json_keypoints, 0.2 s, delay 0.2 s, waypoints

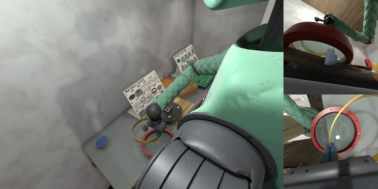R 433 -69 146, -6 0 -100, 100 7 -6, 2. L 379 -91 4, 46 -13 88, -27 -96 0, 0. Base. Camera 68 314 888, 61 -52 -60, -72 -67 -16
{"right": {"points": [440.3, -68.3, 265.7, 421.5, -69.7, 146.6, 443.5, -68.1, 145.2]}, "left": {"points": [324.0, -75.6, -101.3, 376.8, -100.8, 3.9, 382.1, -81.6, 4.0]}, "base": [0.0, 0.0, 0.000]}

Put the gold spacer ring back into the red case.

{"right": {"points": [356.2, -81.5, 235.0, 339.6, -82.7, 115.7, 359.9, -81.6, 114.6]}, "left": {"points": [323.8, -74.6, -100.8, 376.7, -100.9, 4.2, 382.3, -81.7, 4.3]}, "base": [-0.2, -0.3, 0.001]}
